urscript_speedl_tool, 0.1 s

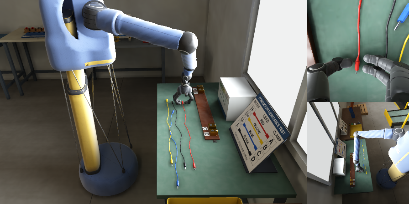R 202 1059 1715, -6 99 14, -100 -6 -3, 26, tips 0 -25 159, 15 24 160, -15 24 160. Base. Camera 1066, -1 52 86, 100 3 0

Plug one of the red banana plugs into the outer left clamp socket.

speedl(in_tool([-0.009, -0.003, 0.014, 0.00, 0.00, 0.00]), a=5)
rq_move(211)
set_thumb([0.000, 0.000, 0.000])
set_index([0.000, 0.000, 0.000])
set_middle([0.000, 0.000, 0.000])
set_base([0.000, 0.000, 0.00])
